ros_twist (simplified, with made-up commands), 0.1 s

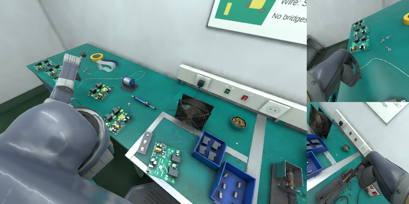R 409 -310 192, 19 8 -98, 89 41 20, 0, tips 21 44 80, 17 46 124, 6 43 74, -10 40 66, -22 39 60. L 332 840 63, 17 13 -98, 28 -96 -8, 0, tips 17 -39 105, 19 -51 107, 7 -44 68, -10 -42 61, -21 -40 55. Base. Head 35 48. Camera 96 46 568, 55 38 -74, 57 -82 0

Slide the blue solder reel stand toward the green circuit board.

right_twist: {linear: {x: 0.000, y: 0.000, z: 0.000}, angular: {x: 0.00, y: 0.00, z: 0.00}}
right_gripper: {position: 0.000}
right_thumb: {thumb_x: 0.000, thumb_y: 0.000, thumb_z: 0.000}
right_index: {index_x: 0.000, index_y: 0.000, index_z: 0.000}
right_middle: {middle_x: 0.000, middle_y: 0.000, middle_z: 0.000}
right_ring: {ring_x: 0.000, ring_y: 0.000, ring_z: 0.000}
right_little: {little_x: 0.000, little_y: 0.000, little_z: 0.000}
left_twist: {linear: {x: 0.080, y: -0.113, z: 0.041}, angular: {x: -0.05, y: 0.12, z: -0.62}}
left_gripper: {position: 0.000}
left_thumb: {thumb_x: 0.000, thumb_y: 0.000, thumb_z: 0.000}
left_index: {index_x: 0.000, index_y: 0.000, index_z: 0.000}
left_middle: {middle_x: 0.000, middle_y: 0.000, middle_z: 0.000}
left_ring: {ring_x: 0.000, ring_y: 0.000, ring_z: 0.000}
left_little: {little_x: 0.000, little_y: 0.000, little_z: 0.000}
cmd_vel: {linear: {x: 0.000, y: 0.000}, angular: {z: 0.00}}
head: {pan: 0.00, tilt: 0.00}
